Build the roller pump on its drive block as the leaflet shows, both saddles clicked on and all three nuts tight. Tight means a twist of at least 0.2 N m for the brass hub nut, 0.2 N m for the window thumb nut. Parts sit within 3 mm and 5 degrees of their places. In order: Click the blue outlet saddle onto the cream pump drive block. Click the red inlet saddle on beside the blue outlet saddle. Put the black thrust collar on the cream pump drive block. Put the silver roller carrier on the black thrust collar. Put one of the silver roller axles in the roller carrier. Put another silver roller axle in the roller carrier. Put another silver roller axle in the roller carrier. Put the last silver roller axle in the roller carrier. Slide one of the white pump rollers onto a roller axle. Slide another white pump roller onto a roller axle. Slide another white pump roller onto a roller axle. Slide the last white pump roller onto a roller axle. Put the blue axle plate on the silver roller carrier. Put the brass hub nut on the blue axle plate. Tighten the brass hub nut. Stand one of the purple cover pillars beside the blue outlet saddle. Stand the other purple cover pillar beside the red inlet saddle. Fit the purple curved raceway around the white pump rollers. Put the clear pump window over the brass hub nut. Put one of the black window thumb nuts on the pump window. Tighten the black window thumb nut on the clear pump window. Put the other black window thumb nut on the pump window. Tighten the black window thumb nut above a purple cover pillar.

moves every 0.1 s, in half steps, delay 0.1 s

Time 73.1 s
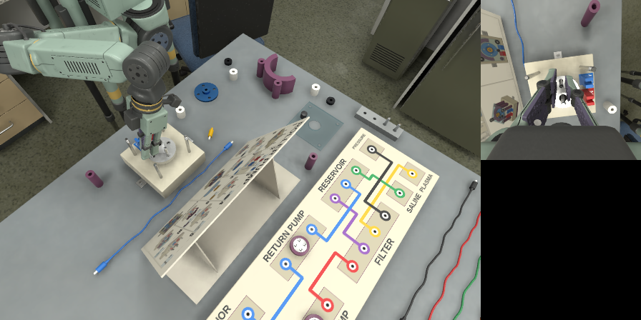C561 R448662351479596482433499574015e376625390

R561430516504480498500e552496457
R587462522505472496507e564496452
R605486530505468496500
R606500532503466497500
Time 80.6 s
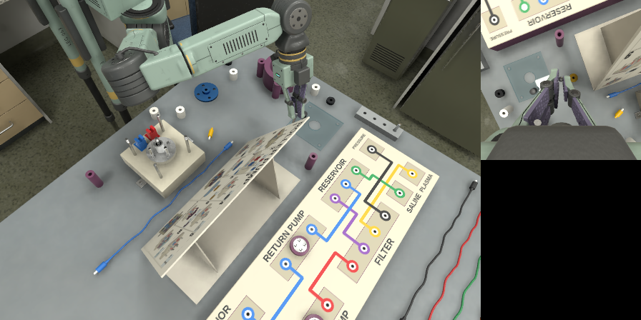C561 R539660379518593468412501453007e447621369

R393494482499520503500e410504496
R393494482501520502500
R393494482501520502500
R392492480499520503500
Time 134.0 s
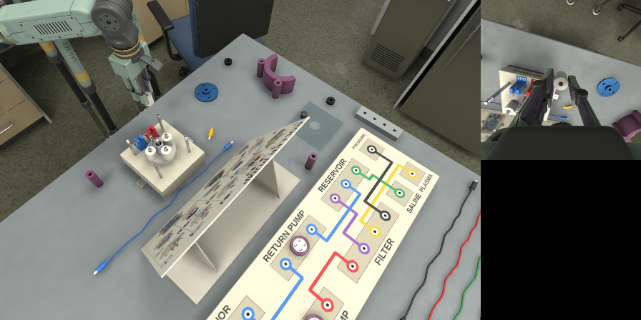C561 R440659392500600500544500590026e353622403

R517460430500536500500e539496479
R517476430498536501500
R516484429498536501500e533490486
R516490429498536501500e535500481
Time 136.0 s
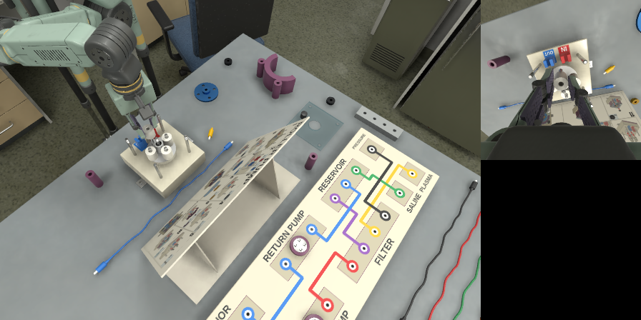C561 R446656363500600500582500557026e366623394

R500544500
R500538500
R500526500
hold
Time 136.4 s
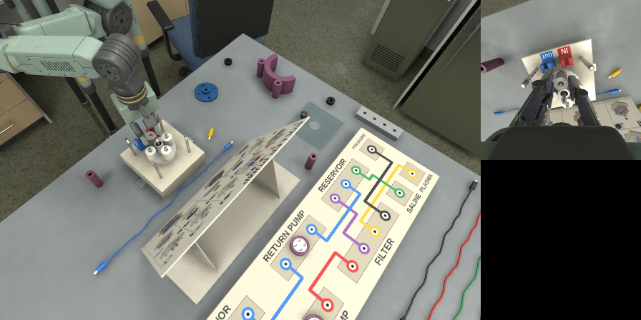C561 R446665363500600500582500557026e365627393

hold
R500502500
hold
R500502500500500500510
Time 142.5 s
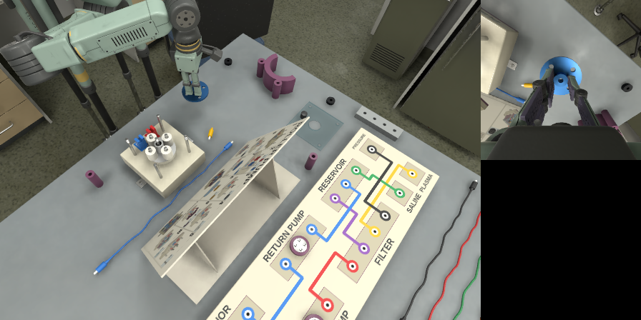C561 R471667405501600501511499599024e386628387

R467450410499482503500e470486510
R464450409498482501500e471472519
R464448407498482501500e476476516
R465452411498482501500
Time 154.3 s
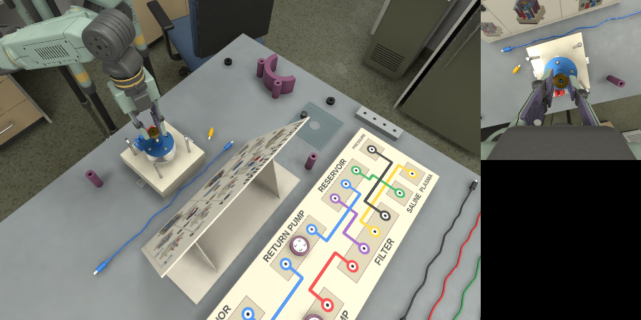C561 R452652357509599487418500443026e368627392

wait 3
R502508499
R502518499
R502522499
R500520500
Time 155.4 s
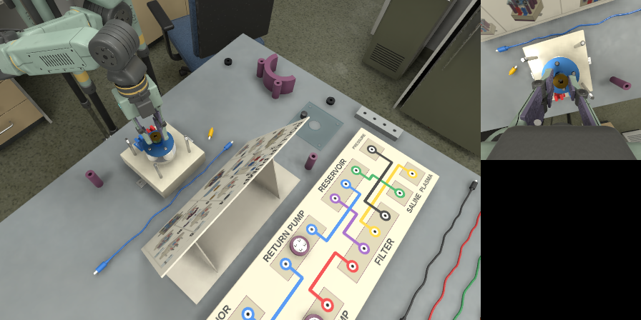C561 R452658358509599487418500443026e367630391

hold
hold
R502502499500500500510
hold
hold
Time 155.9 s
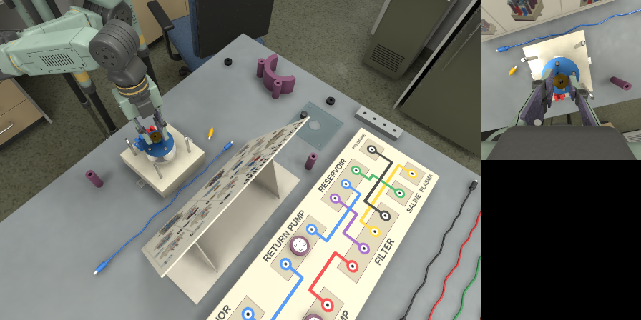C561 R452658358509599487418500443028e367630391

hold
R498498501503500501500
R500500500509500505500
R501502497515500509500
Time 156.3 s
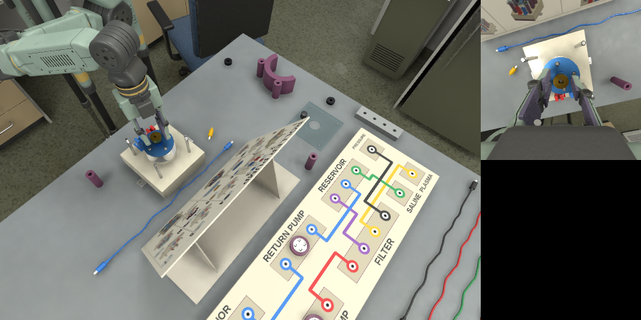C561 R452658358508599488418500443036e367630391

R501502497515500511500
R502502499515500511500
R500502500510500509500
hold
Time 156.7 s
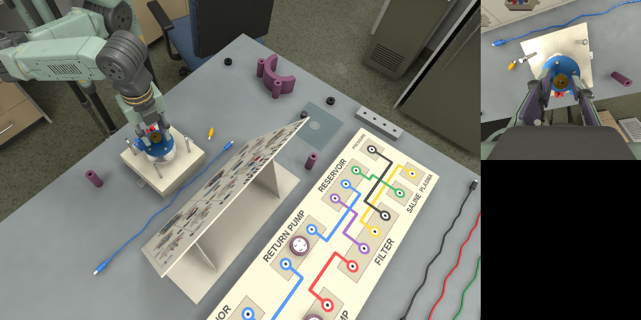C561 R453659357501600499418500443036e373629389

R500500500500500500500
R501500502500500500464
hold
R500500500
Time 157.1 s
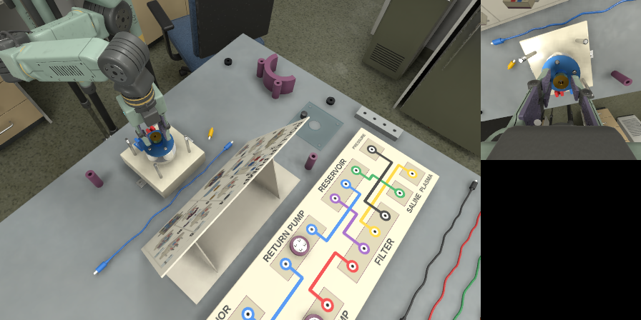C561 R453659357500600500418500443034e374629389

hold
hold
hold
hold
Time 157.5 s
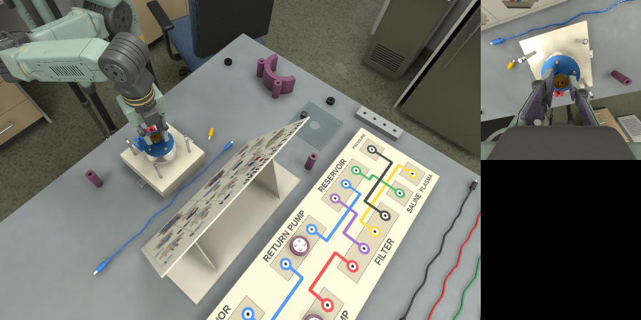C561 R453659357499600500418500443026e374629389

R500502500
hold
hold
R502502499499546498500
R502504499499592498500
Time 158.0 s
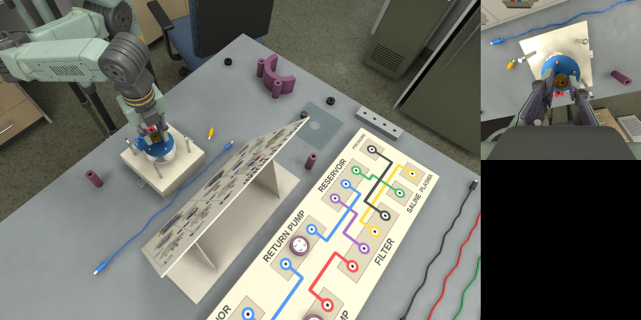C561 R452659357499600500416500445026e374629389

R502504499500610500500
R502504499500610500500
R500502500499612498500e492464518
R502502499500614500500
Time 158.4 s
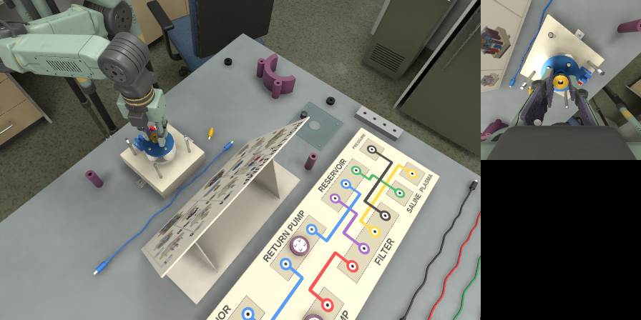C561 R453659357500600500402500522026e374624391

R502502499500612500500
R502502499499614498500e498492505
R500502500500614500500e498500501
R500502500500612500500e498508496
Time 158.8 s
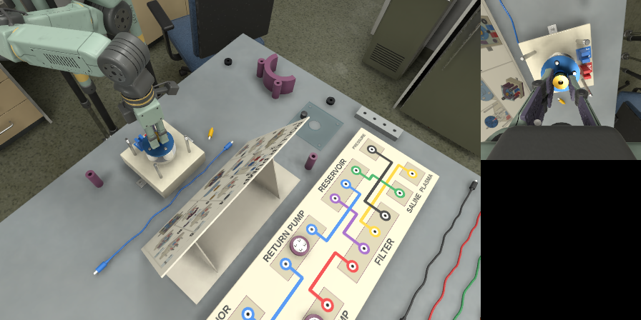C561 R453659357500600500450500587026e373618394

R500502500500612500500e498502501
R500502500500614500500e499504498
R500502500500610500500e498500501
R500504500500612500500e499504498
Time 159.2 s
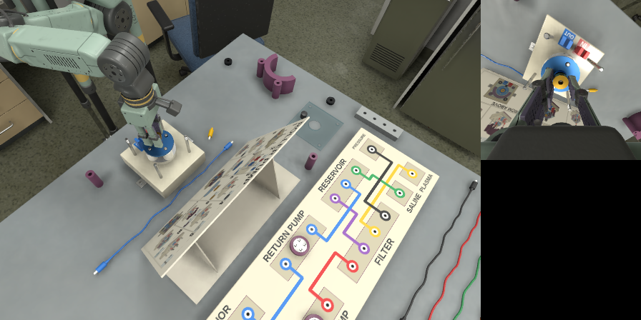C561 R453659357500600500530500596026e373619394

R500504500500612500500
R500504500500612500500e499502498
R500502500500612500500
R500502500500610500500e500506496
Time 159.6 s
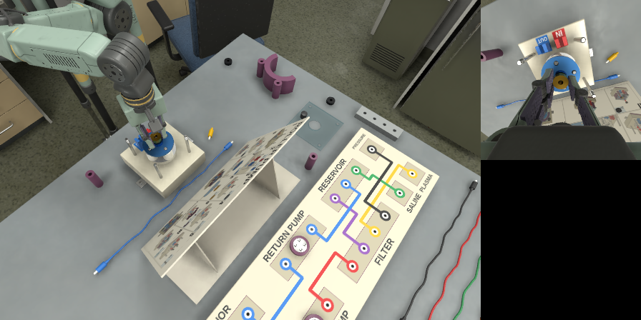C561 R453659357500600500590500544026e373618394

R500502500500612500500e500502500
R500502500500612500500e500508496
R500502500500612500500e500500500
R500502500502612499500e500506496
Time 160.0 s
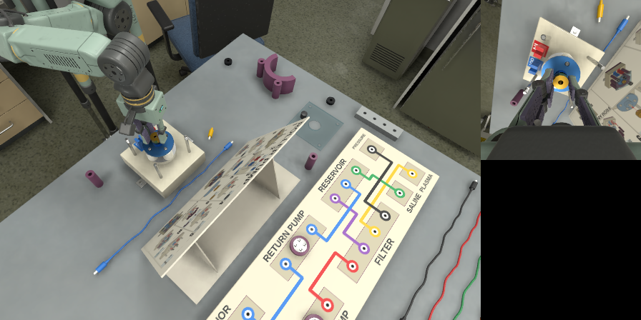C561 R453659357500600499594500465026e373619394

R500502500502614499500e501498502
R500502500500612500500e500500500
R500504500500612500500e500498500
R500504500500604500500
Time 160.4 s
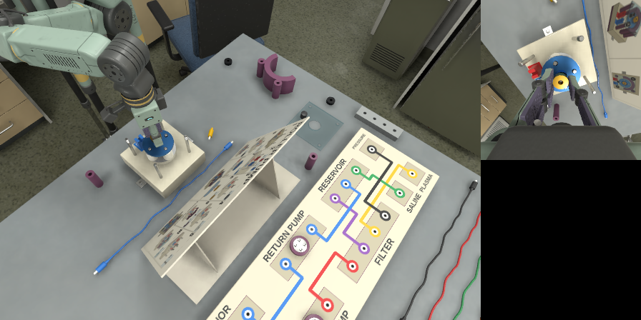C561 R453659357500600500537500407026e373618394

R500502500500566500500
R500502500500526500500
hold
hold
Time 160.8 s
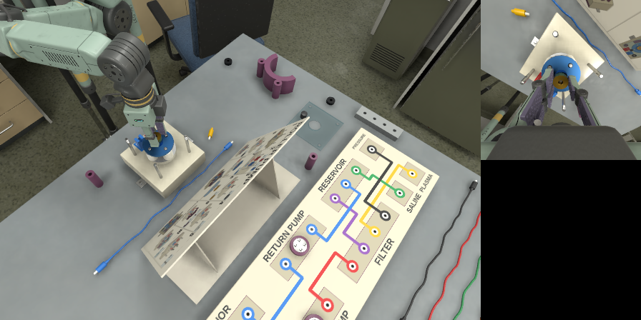C561 R453659357500600500498500400026e373616396

R500502500500500500510
R500502500500500500509
hold
R500500500
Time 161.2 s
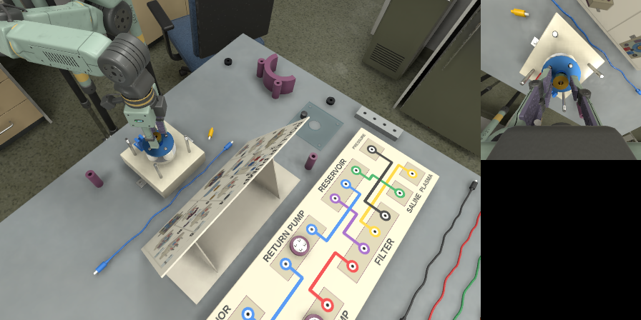C561 R453659357500600500498500400035e373616396

R500500500500492500500
R500500500500454500500
R502500499500414500500
R502500499500392500500e502538480
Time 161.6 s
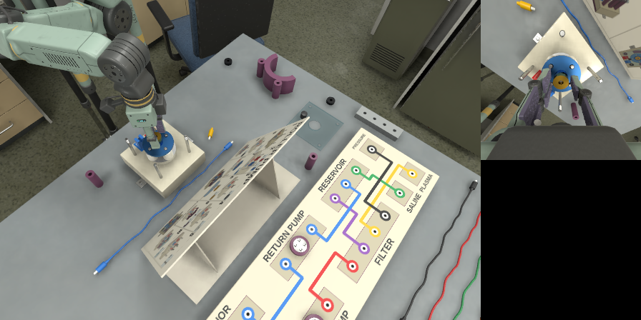C561 R452659357500600500520500402035e373617395

R500500500500392500500
R500500500500392500500
R500500500500392500500
R500502500500390500500
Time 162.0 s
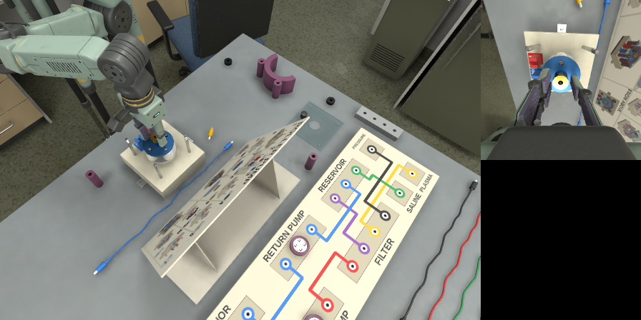C561 R453659357500600500584500446035e373624391

R500500500500390500500e503508497
R500500500500392500500
R500498500498392501500e501504497
R500502500500388500500e499494503
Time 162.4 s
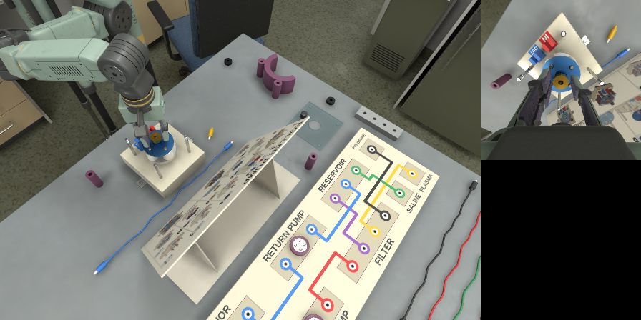C561 R453659357500600500597500523035e374628390

R500500500500388500500
R500500500500390500500e498500501
R500500500500390500500e498498501
R498500501500388500500e498500501
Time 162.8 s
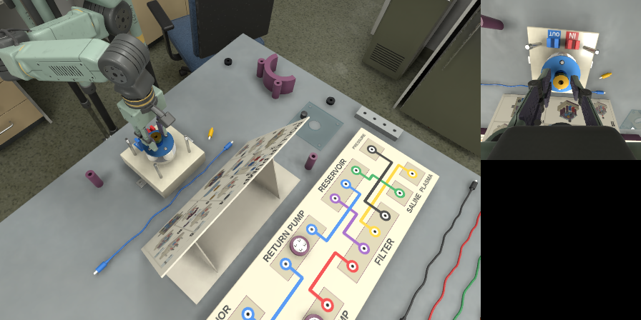C561 R453659357500600500550500587035e374628390

R500500500500390500500e499496503
R500500500500390500500
R500500500500392500500e500500500
R500502500500390500500e498500501
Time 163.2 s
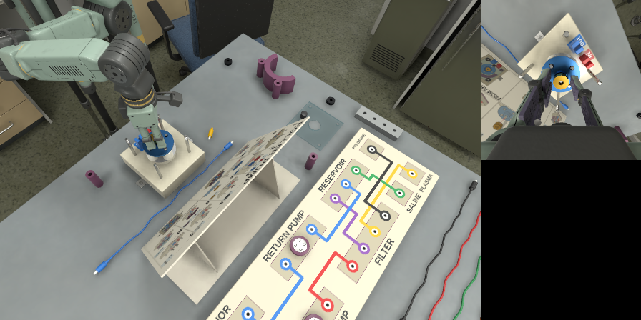C561 R453659357500600500472500596035e374628390

R500500500500392500500
R500500500500390500500e499496503
R500500500500390500500
R500498500500390500500e499494503
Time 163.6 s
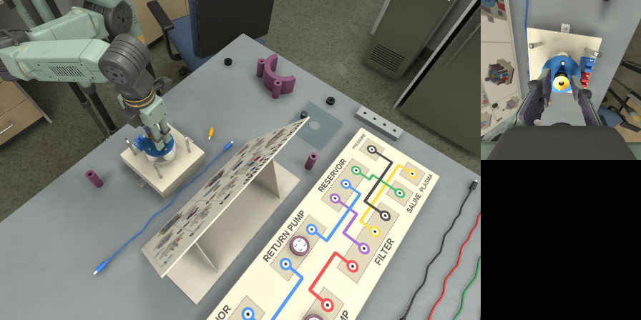C561 R453659357500600500411500546035e374628390

R500500500500390500500e499494503
R500500500500392500500
R500500500500388500500e498500501
R500500500500392500500e499494503
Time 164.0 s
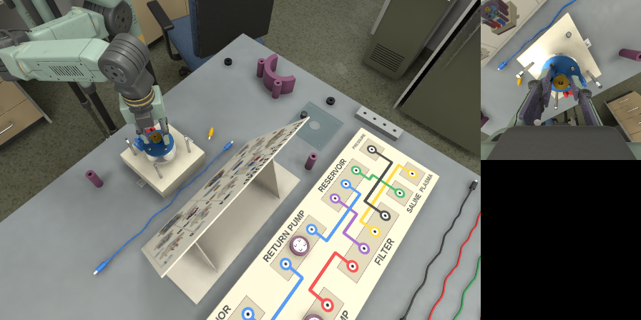C561 R453659357500600500405500468035e374628389

R498500501500396500500
R500500500500436500500
R502500499500474500500
hold
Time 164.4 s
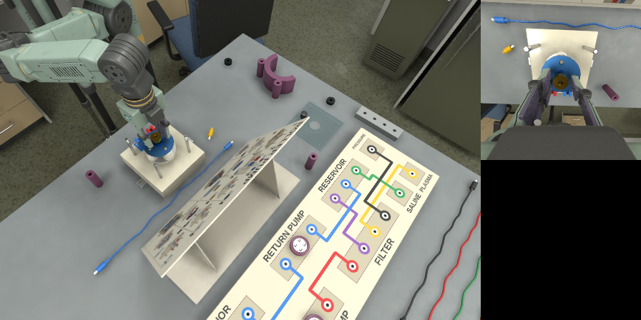C561 R453659357500600500440500420035e374629389

R500500500500500500465
hold
hold
hold
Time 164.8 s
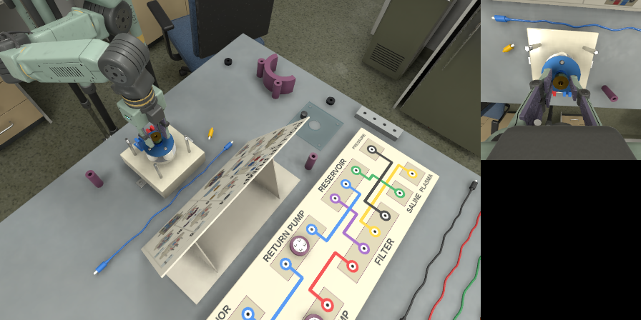C561 R453659357500600500440500420028e374629389

hold
hold
R500500500500508500500
R500500500500546500500
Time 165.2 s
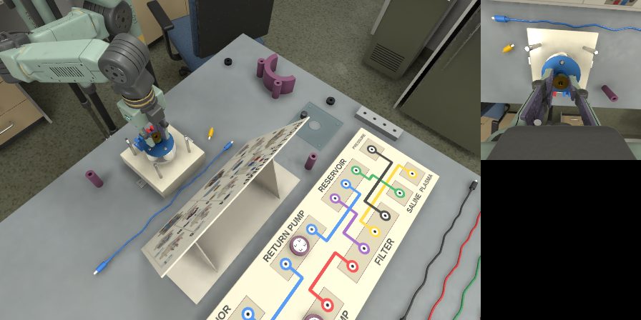C561 R453659357500600500439500420026e374629389

R500500500500586500500
R500502500500608500500
R500502500500608500500
R500500500500610500500e496466517
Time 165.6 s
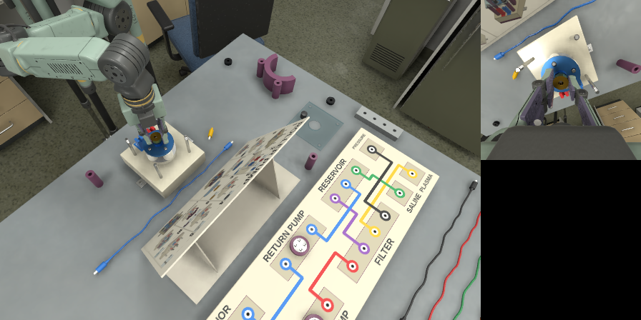C561 R453659357500600500404500471025e373626391

R500500500500610500500
R500500500500610500500
R500500500500610500500e500490504
R500500500500612500500
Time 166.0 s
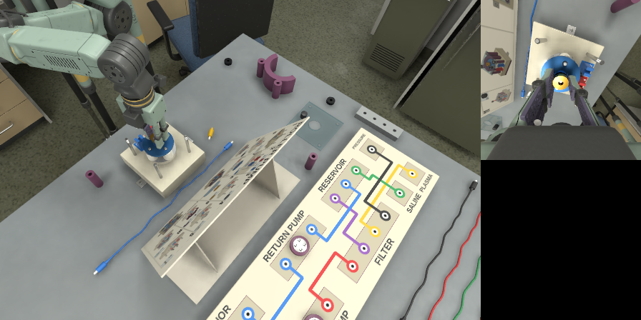C561 R452659357500600500413500549025e373619394

R502500499500610500500e499504498
R502500499500612500500
R502500499500612500500e501506497
R502502499500612500500
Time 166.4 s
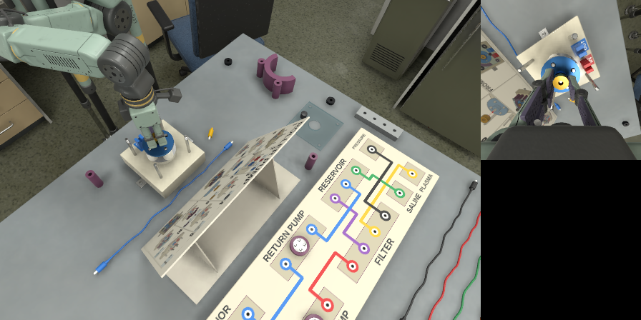C561 R452659357500600500476500597025e373618394

R502502499500612500500e500508496
R502500499500610500500
R502500499500608500500e500500500
R502500499500610500500e500500500
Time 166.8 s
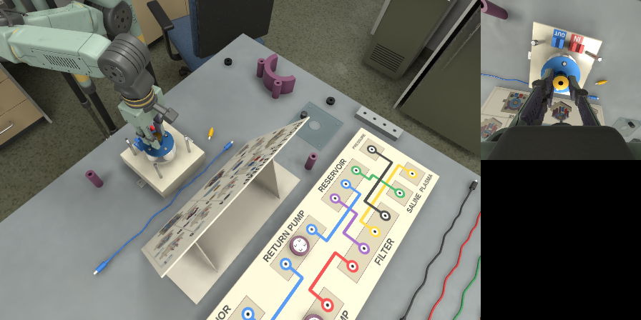C561 R452659357500600500554500584025e373618394

R502500499500612500500e499504498
R502500499500612500500e500500500
R502500499500612500500e499504498
R500500500500610500500e500500500
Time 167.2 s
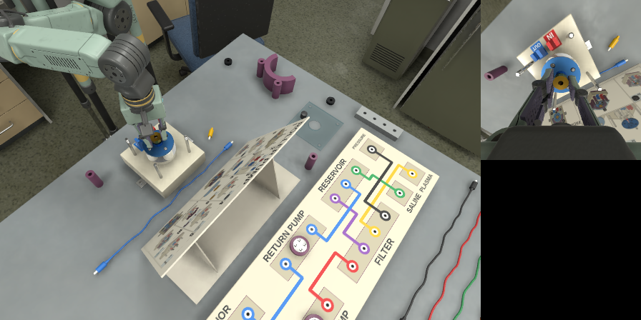C561 R453659357500600500598500518025e373619394

R500500500500610500500e498502501
R500500500500610500500e500502500
R500502500500612500500e501496502
R500502500500612500500e500498500
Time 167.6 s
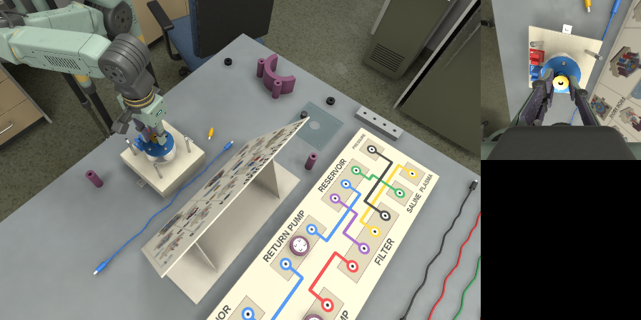C561 R453659357500600500581500441025e373619394

R500502500500610500500
R500500500500612500500e500500500
R500500500500604500500e500502500
R500500500500564500500
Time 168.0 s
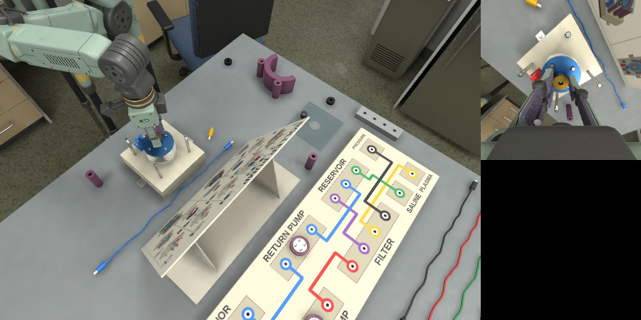C561 R453659357500600500513500401025e373618395

R500500500500526500500
hold
hold
R500500500500500500510
R500500500500500500509
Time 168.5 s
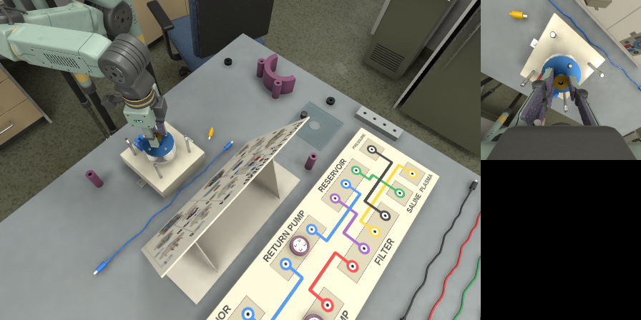C561 R453659357500600500494500400025e373617395

hold
hold
hold
hold
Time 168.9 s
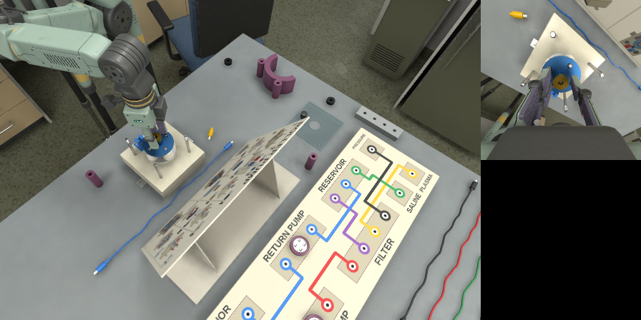C561 R453659357500600500494500400035e373617395

R500500500500476500500
R500500500500432500500
R500502500500400500500
R500502500500390500500
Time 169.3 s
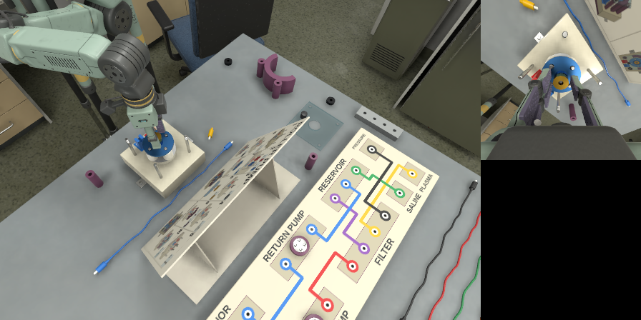C561 R453659357500600500526500403035e373619394

R500500500500390500500
R500500500500388500500
R500500500500388500500e507532484
R500500500500392500500e501514493
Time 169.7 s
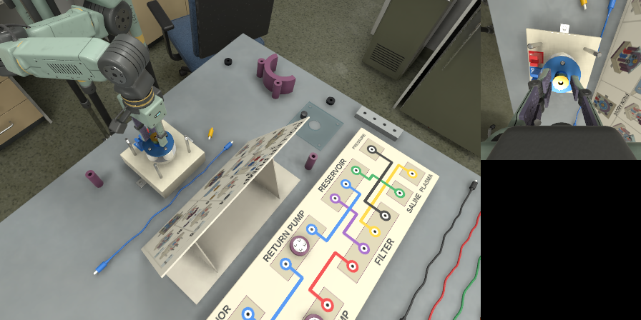C561 R453660357500600500588500453035e373626391

R500500500498392501500e500500500
R500500500498390501500e499496503
R500500500500388500500e499496503
R500500500500390500500
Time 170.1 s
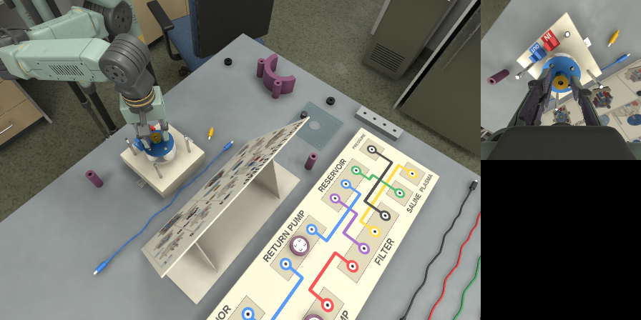C561 R453660357500600500595500531035e374627390

R500500500500390500500e500500500
R500500500500390500500e500498500
R500500500500388500500
R500500500500388500500e498500501
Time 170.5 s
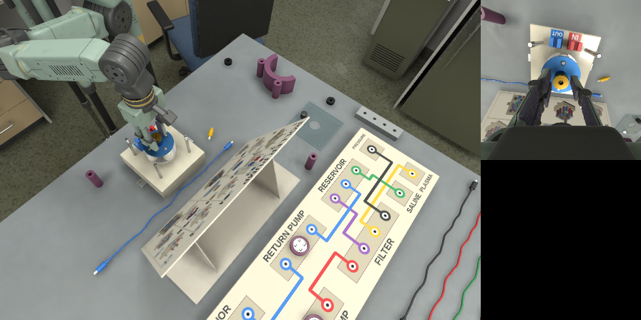C561 R453659357500600500543500590035e374627390

R500500500500388500500
R498498501500388500500e498490505
R500500500500388500500e499494503
R500500500500388500500
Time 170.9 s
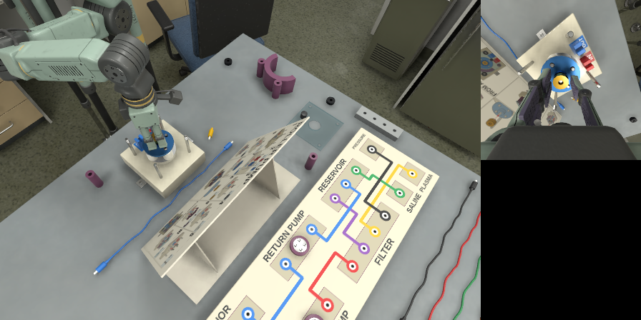C561 R453660357500600500464500593035e374628390

R500502500500388500500e500500500
R500502500500388500500
R500500500500388500500e500500500
R502500499500390500500e501494502
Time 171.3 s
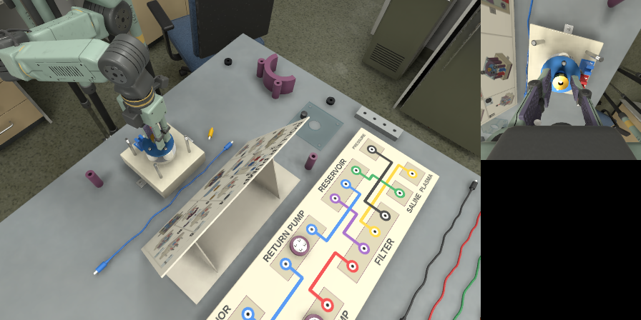C561 R453660357500600500407500537035e374628389

R500500500500390500500
R500498500500388500500e499494503
R500500500500390500500
R498500501498390501500e502512495
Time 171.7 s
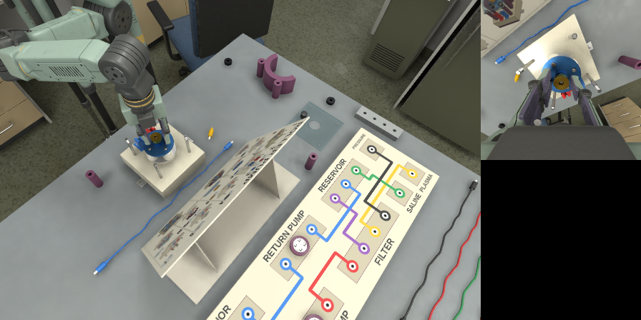C561 R453660357500600500409500458035e374628390

R500502500500412500500
R500500500500456500500
hold
hold
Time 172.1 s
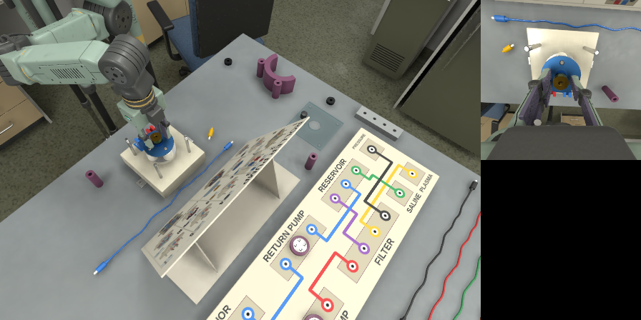C561 R453660357500600500440500420035e374630388

R500500500500500500465
hold
hold
hold
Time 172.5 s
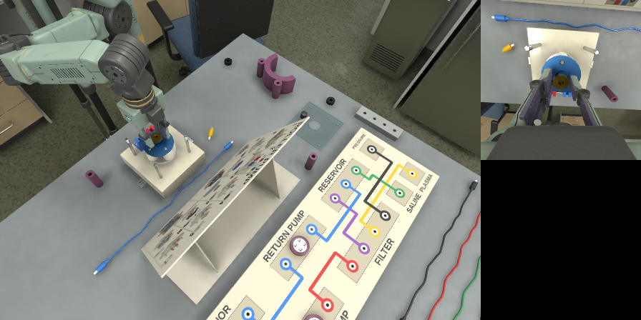C561 R453660357500600500440500420027e374630388

hold
hold
hold
hold
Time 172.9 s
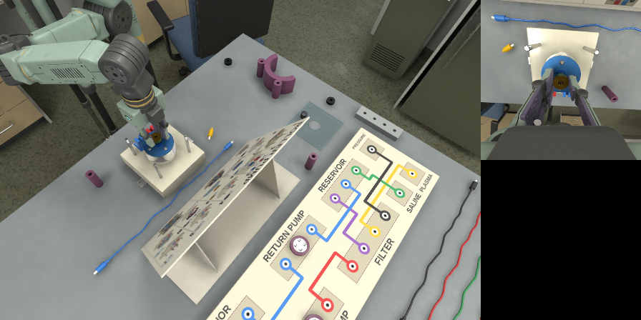C561 R453660357500600500440500420026e374630389

R500500500500524500500
R500500500500568500500
R500500500500600500500
R500500500500608500500
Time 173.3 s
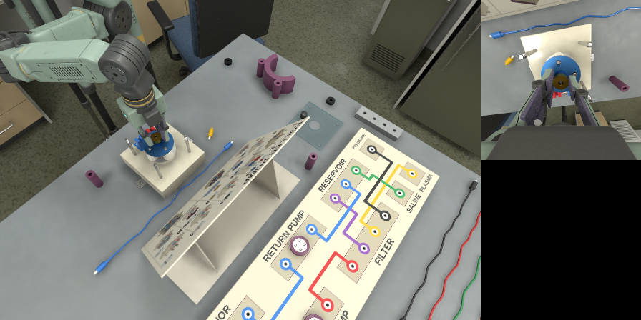C561 R453660357500600500424500435026e374629389

R500500500500610500500e496466517
R500500500500610500500
R502500499500612500500
R502500499500610500500
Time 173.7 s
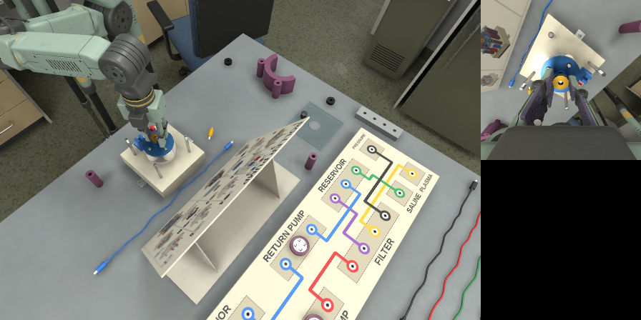C561 R453660357500600500402500520026e373622392

R500500500500612500500e498490505
R500500500500612500500
R500500500500610500500e500500500
R500500500500610500500e500500500
